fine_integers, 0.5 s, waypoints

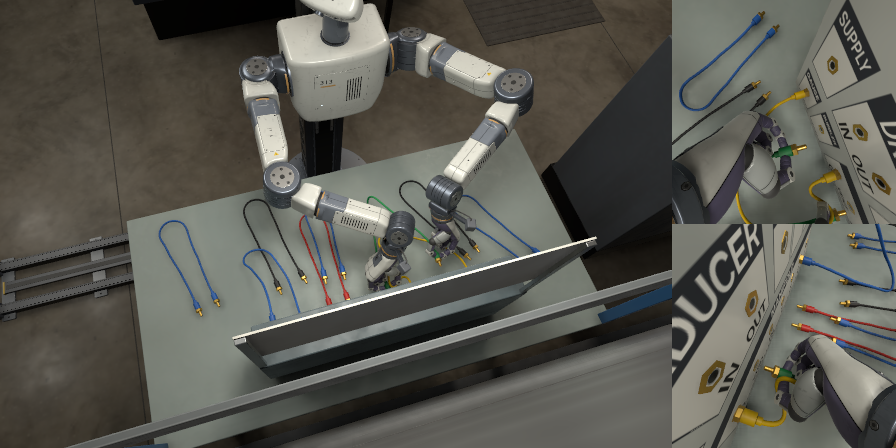R 686 -10 45, 42 33 -84, -3 -93 -38, 3, tips 17 35 106, 18 60 108, 6 46 63, -10 44 56, -22 42 51. L 646 128 95, 45 -55 -70, 0 -79 61, 3, tips 18 -33 107, 21 -57 109, 6 -46 62, -10 -44 55, -22 -43 50. Base. Camera 984 -282 1350, -37 13 -92, 27 96 2
68586,-1007,4474,-27014,1521,-5871,267,1654,3491,10558,1803,5957,10830,629,4560,6276,-1003,4352,5552,-2241,4154,5092,64581,12844,9483,24229,2015,5803,341,1752,-3288,10675,2104,-5694,10923,644,-4565,6239,-997,-4371,5519,-2223,-4272,4985,0,0,0

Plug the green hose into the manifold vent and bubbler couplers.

69345,-847,4325,-27116,2024,-5816,0,1854,4519,10132,2001,4866,10230,632,4553,6280,-1016,4355,5536,-2127,4168,5050,64607,12864,9443,24231,2015,5802,0,1816,-4039,10223,2068,-4383,10080,645,-4561,6186,-1007,-4384,5503,-2123,-4172,5085,1,-8,0
